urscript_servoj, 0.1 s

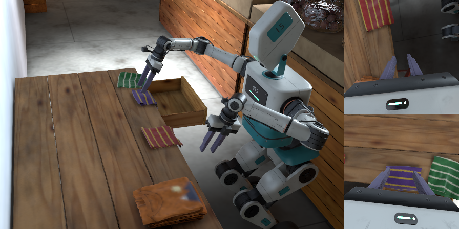R joints 104 52 -85 82 -94 82 -146, 618 -329 871, 44 5 -90, -4 -100 -8, 81. L joints 126 60 -106 105 -72 81 -47, 486 258 881, 27 -20 -94, -96 -1 -28, 40. Torso joints 142. Base. Camera 1077 1447 1864, -29 -80 -53, -95 30 6
servoj([1.8080, 0.9151, -1.4883, 1.4387, -1.6461, 1.4347, -2.5491]) # right
rq_move(93) # right
servoj([2.2065, 1.0517, -1.8574, 1.8311, -1.2496, 1.4090, -0.8201]) # left
rq_move(175) # left
set_torso([0.142])
set_base([0.000, 0.000, 0.0000])

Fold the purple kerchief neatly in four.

servoj([1.7973, 0.8786, -1.4938, 1.3769, -1.6383, 1.4378, -2.7149]) # right
set_base([0.000, 0.000, 0.0004])
